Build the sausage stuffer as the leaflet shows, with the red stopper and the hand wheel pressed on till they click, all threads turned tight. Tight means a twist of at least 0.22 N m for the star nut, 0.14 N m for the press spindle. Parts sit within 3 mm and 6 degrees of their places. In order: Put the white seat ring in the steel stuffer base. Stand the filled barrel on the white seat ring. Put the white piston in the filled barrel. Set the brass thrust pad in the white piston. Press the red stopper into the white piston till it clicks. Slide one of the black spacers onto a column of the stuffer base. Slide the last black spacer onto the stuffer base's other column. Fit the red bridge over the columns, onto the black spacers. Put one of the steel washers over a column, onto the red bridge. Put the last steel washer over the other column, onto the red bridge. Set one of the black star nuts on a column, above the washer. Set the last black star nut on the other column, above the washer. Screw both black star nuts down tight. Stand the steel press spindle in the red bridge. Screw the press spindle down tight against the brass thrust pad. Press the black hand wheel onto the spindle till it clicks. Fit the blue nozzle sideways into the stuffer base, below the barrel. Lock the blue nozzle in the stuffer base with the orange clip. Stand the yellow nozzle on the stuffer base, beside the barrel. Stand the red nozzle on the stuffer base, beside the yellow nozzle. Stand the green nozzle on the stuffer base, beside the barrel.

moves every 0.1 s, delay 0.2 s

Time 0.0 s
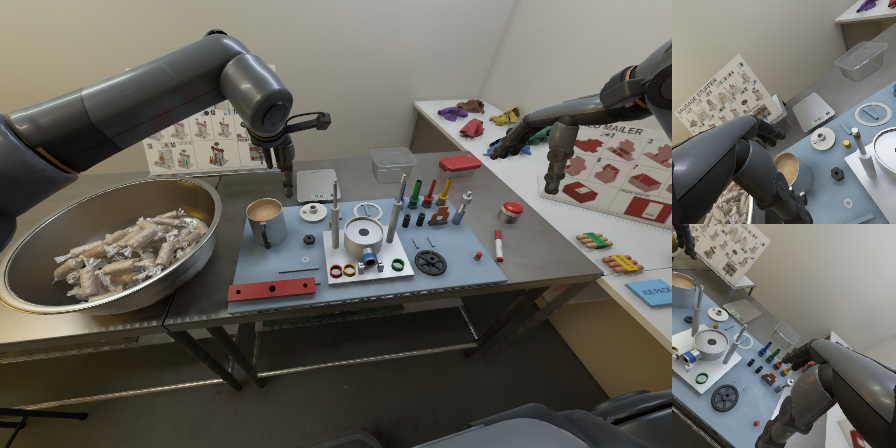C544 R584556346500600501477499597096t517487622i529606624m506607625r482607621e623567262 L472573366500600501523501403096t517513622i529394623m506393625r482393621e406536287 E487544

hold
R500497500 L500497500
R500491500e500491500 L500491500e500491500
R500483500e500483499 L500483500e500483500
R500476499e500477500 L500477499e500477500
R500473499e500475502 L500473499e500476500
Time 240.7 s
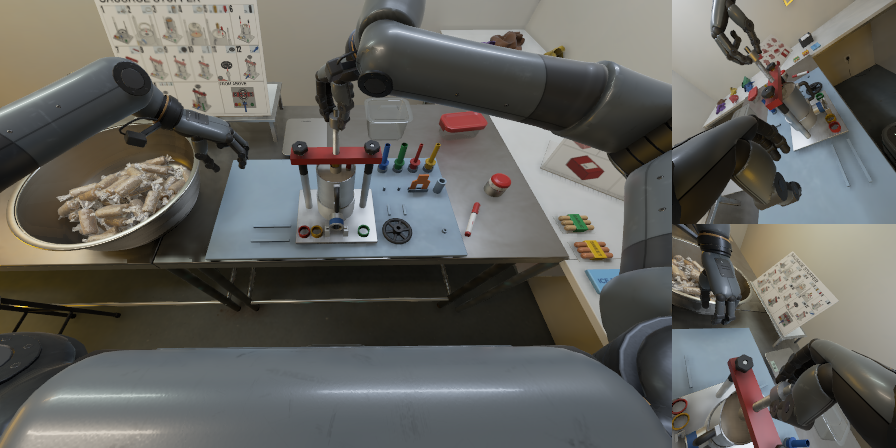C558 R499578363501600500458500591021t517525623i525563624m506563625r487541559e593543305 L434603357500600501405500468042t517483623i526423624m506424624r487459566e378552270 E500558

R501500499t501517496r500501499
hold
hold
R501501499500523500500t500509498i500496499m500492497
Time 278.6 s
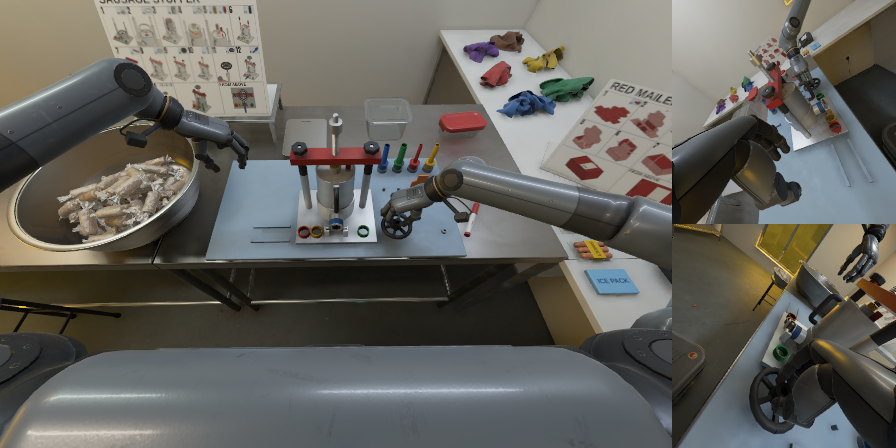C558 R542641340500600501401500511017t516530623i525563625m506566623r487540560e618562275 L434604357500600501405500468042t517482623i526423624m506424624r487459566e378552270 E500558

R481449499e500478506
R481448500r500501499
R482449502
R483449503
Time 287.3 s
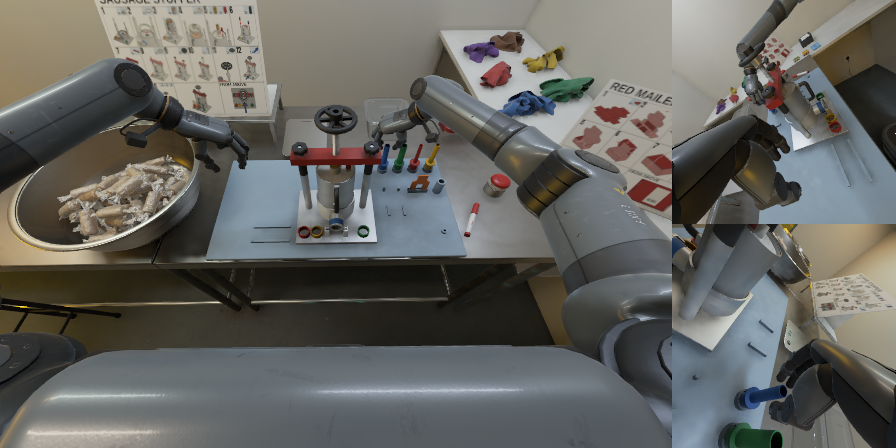C558 R541634405506597524403500524025t517525623i525566624m506568624r487540567e582568307 L434604357500600501405500468042t517482623i526423624m506424624r487459566e378552270 E500558

R500500500t500503500i500497500m500496500
Rt500503500i500496500m500496500
Rt500503500m500496500
Rt500504500i500496500m500496500
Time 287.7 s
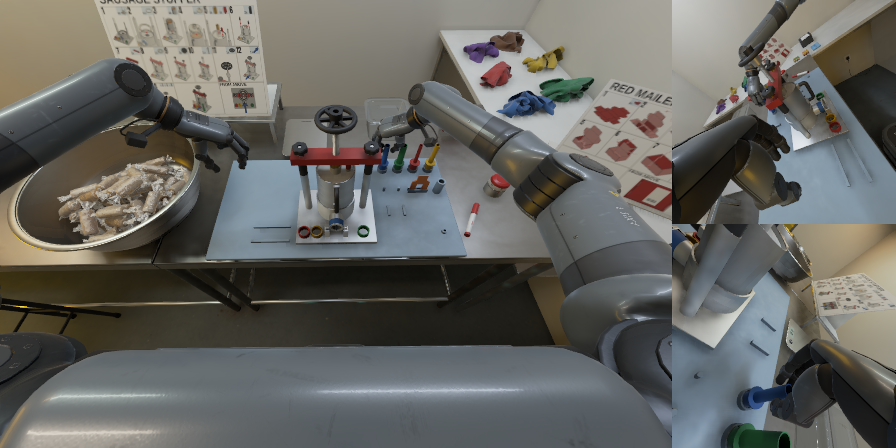C558 R541635405507596525403500524018t517529623i525562624m506563624r487540567e582568306 L434604357500600501405500468042t517483623i526423624m506424624r487459566e378552270 E500558

Rt500504500i500496500m500496500
Rt500501500i500498500m500496500
Rt500499500i500501500m500498500
Rt501508498i500497499m500498499r500500499
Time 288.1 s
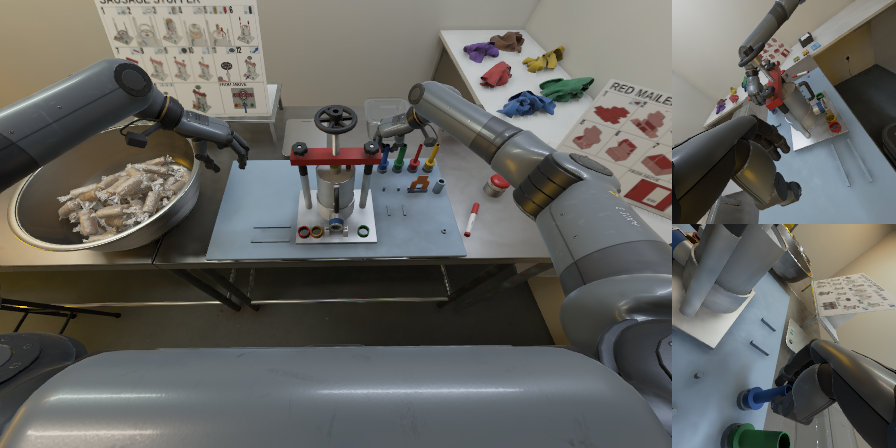C558 R541635405507596525403500524012t517531624i525559625m506559625r487540567e582568306 L434604357500600501405500468042t517483623i526423624m506424624r487459566e378552270 E500558

Rt502516495i499493497m500495497r500500497
Rt501513497i500494499m500496498
Rt501513496i499493498m500494497r500500497
Rr500500497e499504499
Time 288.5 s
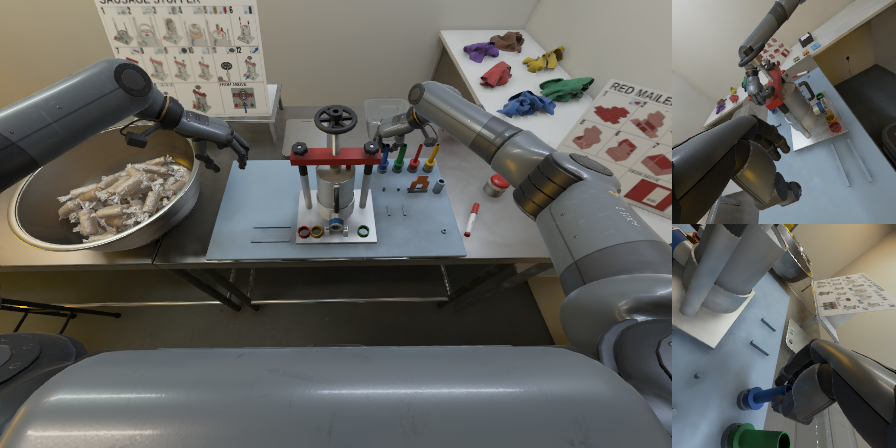C558 R541635405507597525403500524010t517533623i525559624m506559624r487540564e582568306 L434604357500600501405500468042t517483623i526423624m506424624r487459566e378552270 E500558

Rr500500497e498508498
R500500500t501513496r500500497e497510497
R500492500e500507497
R501483500i499492497r500501497e504501498
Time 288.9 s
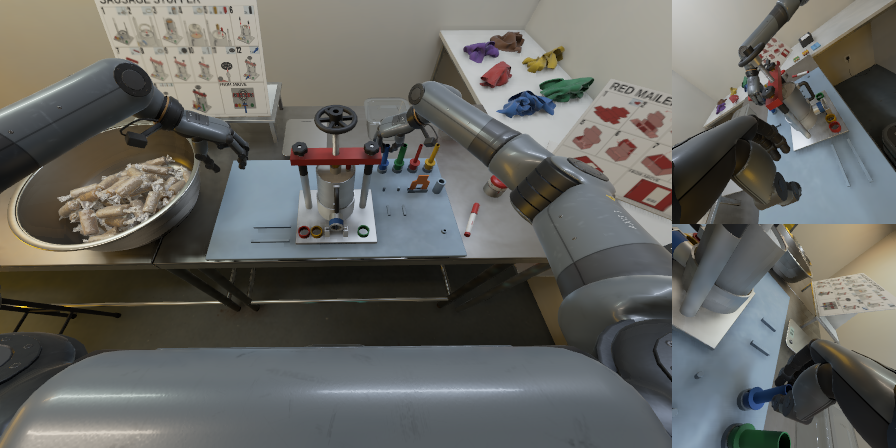C558 R541635405506597525403500524009t517533623i525559625m506558624r487540561e582571306 L434604357500600501405500468042t517483623i526423624m506424624r487459566e378552270 E500558

R501474499e509494498
R500467497
R500459491t501514496r500501498
R502453485
